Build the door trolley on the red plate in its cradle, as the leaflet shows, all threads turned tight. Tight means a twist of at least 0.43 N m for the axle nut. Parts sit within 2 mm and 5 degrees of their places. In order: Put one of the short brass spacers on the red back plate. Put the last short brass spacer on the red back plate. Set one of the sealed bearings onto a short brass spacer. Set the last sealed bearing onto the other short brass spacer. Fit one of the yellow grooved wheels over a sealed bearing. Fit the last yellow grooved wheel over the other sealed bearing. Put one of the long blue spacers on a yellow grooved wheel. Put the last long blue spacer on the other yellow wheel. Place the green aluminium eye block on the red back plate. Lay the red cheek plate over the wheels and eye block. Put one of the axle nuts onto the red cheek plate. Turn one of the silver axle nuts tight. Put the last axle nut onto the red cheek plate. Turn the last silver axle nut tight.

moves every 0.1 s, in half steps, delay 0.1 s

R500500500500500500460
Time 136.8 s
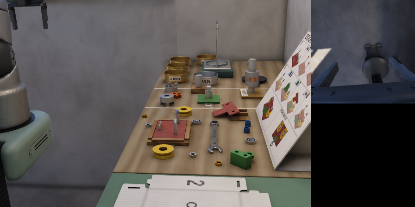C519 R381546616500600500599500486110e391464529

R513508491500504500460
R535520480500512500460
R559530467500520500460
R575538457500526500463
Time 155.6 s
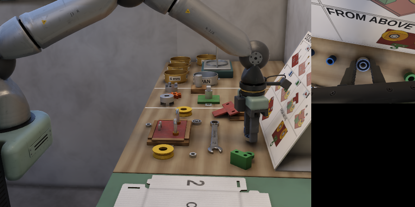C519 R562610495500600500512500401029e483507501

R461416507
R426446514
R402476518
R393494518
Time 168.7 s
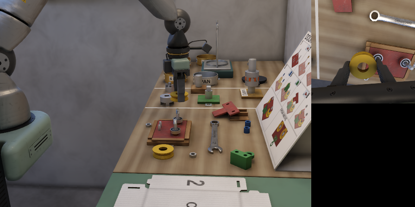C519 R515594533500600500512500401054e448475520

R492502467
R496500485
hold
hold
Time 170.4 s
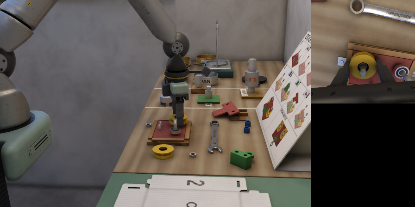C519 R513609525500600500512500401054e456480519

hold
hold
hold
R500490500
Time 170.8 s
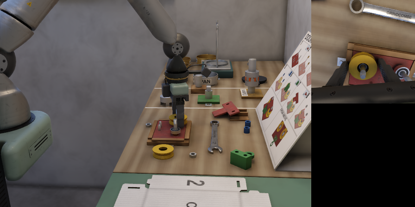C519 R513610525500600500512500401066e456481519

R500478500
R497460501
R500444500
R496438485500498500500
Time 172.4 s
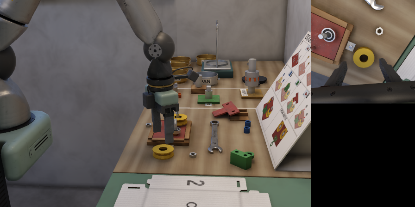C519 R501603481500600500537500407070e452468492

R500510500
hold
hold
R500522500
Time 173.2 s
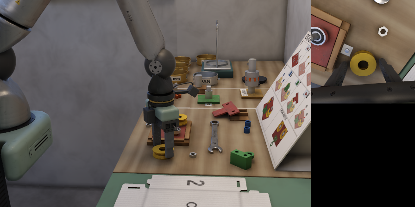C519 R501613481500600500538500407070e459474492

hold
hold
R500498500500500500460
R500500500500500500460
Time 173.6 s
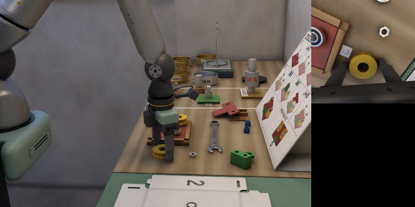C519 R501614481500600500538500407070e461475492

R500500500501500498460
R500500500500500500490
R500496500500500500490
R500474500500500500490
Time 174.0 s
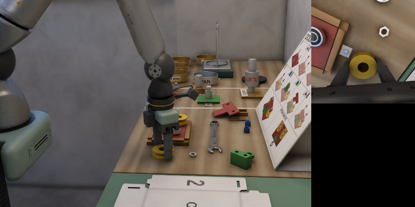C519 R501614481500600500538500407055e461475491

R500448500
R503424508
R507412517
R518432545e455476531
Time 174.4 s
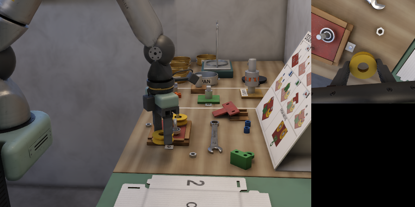C519 R501601482500600500538500407055e453469492

R528462573
R534488584
R531502576
R525508557
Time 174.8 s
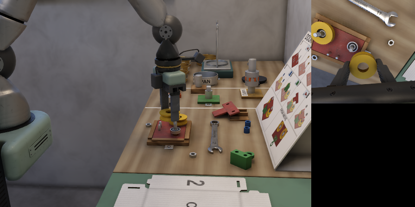C519 R507594497500600500538500407055e447467500

R515506537
R505502516
hold
hold
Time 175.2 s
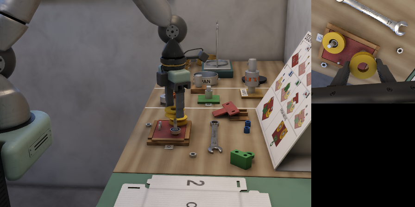C519 R510595504500600500538500407055e449469505

hold
R502516501
R502534501
R501546498
R501546498
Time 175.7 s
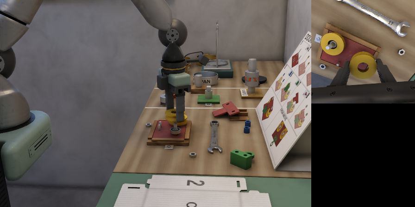C519 R510599504500600500538500407055e452471505

R500538500
R500528500
R500522500
R500518500
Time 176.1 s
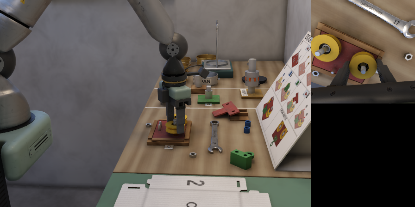C519 R510607504500600500538500407055e457475506

hold
hold
R500504500500500500511
hold
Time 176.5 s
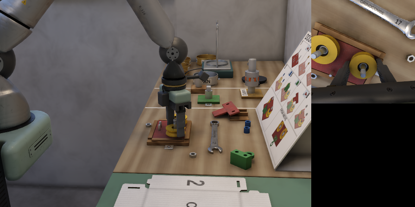C519 R510609504500600500538500407055e458476506

R500502500
hold
R500496500
R500484500
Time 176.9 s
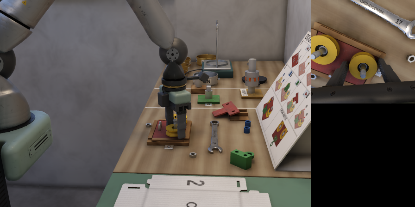C519 R510609504500600500538500407066e459477506

R500470500
R500452500
R506440501
R533444505
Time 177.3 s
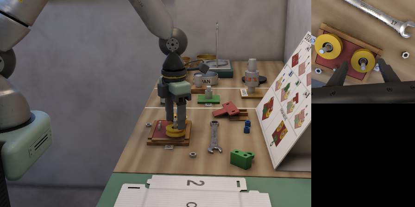C519 R511601504500600500538500407066e454473506

R566458511500500500465
R593480515
R604496516
R609506519
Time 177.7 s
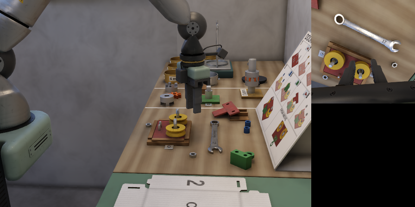C519 R526594507500600500538500407031e456474506

R610506517
R610506517
R605512517
R590530516
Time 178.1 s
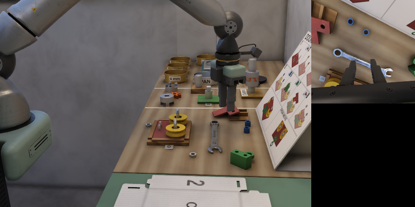C519 R550595510500600500538500407031e470489508

R570548513
R541548507
R514538503
R502520501
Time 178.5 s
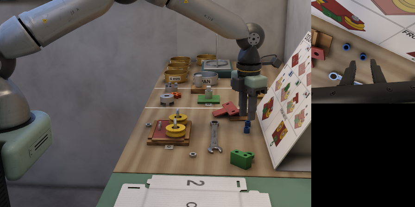C519 R563604513500600500538500407031e481506508

R500508500
hold
hold
R500516500
R500534500
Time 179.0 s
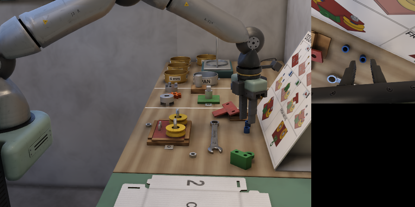C519 R563606513500600500538500407031e482508508

R500536500
R500526500
R500514500
hold
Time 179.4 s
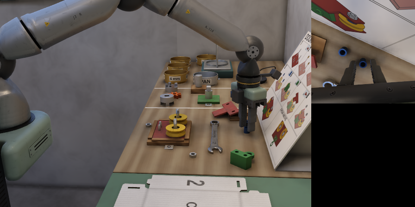C519 R563612513500600500538500407031e483511508

hold
R500500500500500500469
hold
hold
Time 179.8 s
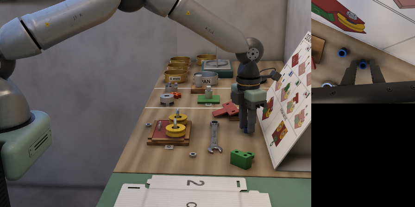C519 R563613513500600500538500407016e483512508

hold
R500494500
R500472500
R497444501
R490418502
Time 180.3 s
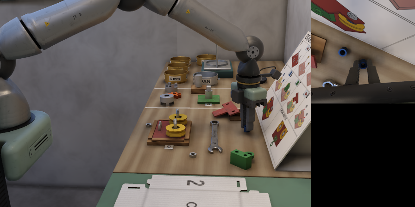C519 R563611513500600500538500407015e483510508

R477408506
R446428513
R416462520
R398486525
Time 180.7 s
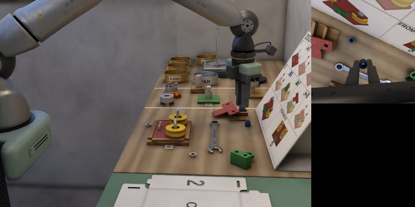C519 R557593514501600500538500407015e475496509

R395498526
R395502526
R395504526
R401504524
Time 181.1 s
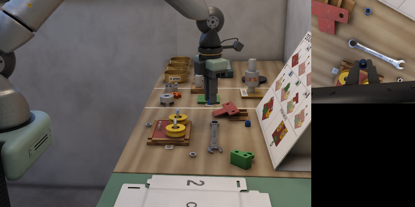C519 R534592520501600500538500407015e460481512

R413502521
R436502515
R460502509
R480500504
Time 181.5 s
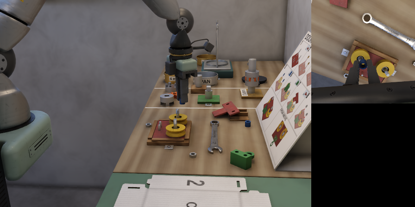C519 R516592524501600500538500407015e450473513

hold
hold
R502502501
hold
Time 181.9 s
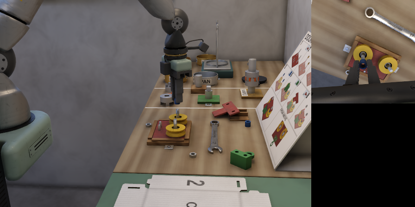C519 R513592525500600500538500407015e448472513

hold
R500510500
R500524500
R500538500
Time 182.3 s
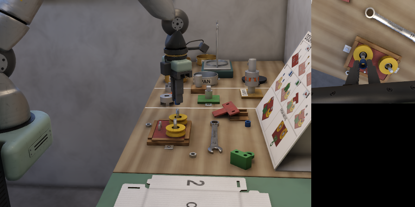C519 R513593525500600500538500407015e449472514

R500544500
R500544500
R502536501
R500520500
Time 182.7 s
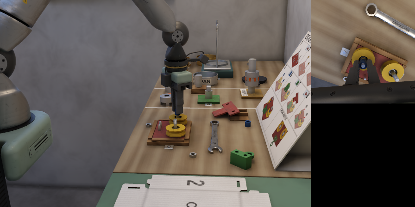C519 R513602525500600500538500407015e453476515

hold
hold
R500502500499500502511
hold
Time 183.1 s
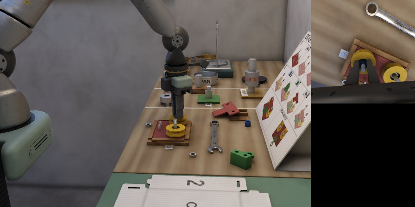C519 R513605525500600500538500407015e454477516

R500502500500500500500
hold
R500486500
R500460500
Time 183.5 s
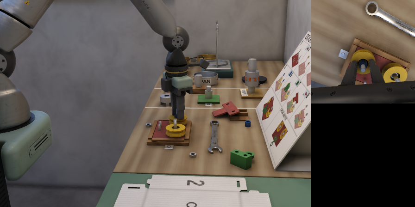C519 R513605525500600500537500407026e455478516

R518446500e480482499
R552450499500504500500e501502503
R582470501500506500505
R601490499500508500500
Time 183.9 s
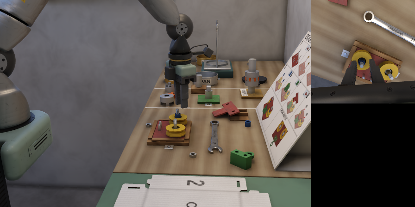C519 R518595525500600500536500407026e452475516

R610502499500508500500
R612506500500508500500
R610506499500508500500
R610506499501508498500
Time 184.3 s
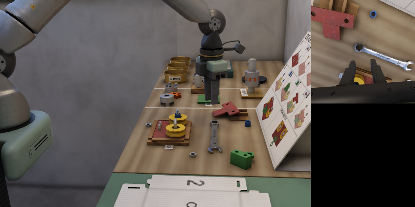C519 R542594525500600500531500405031e465488516

R601520499501506498500
R583540499501506498500
R555550501
R527544500
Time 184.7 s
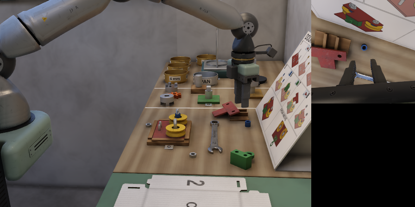C519 R563599524499600500526500403031e480508514

R508530502
hold
hold
hold
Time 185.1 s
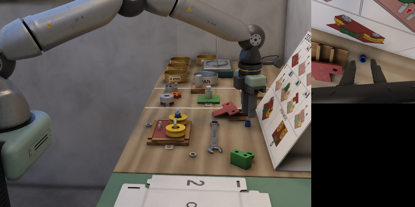C519 R567606525500600500525500403031e483515513

R500518500
R500534500
R500536500
R500524500
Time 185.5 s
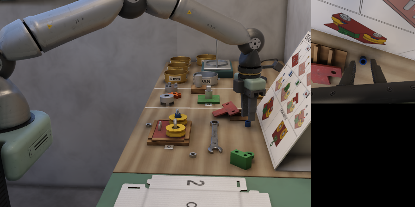C519 R566610525500600500525500403031e483517513

R501514498
hold
hold
R500498500500500500468
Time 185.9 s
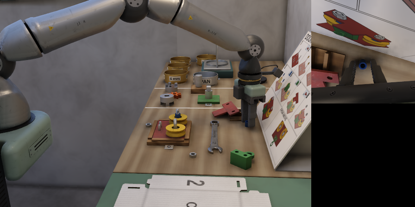C519 R567613524500600500525500403031e484519513

hold
hold
hold
R500496500
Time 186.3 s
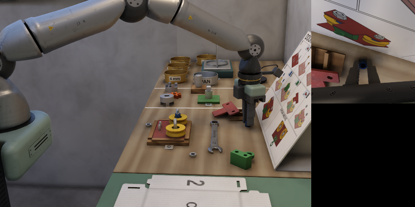C519 R567613524500600500525500403015e484519513

R500474500
R497446501
R492420498
R481410493
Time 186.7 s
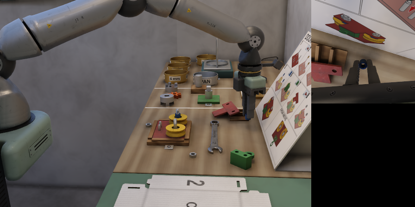C519 R566605524500600500525500403015e483515513

R453428483
R424458473
R407482467
R403496465
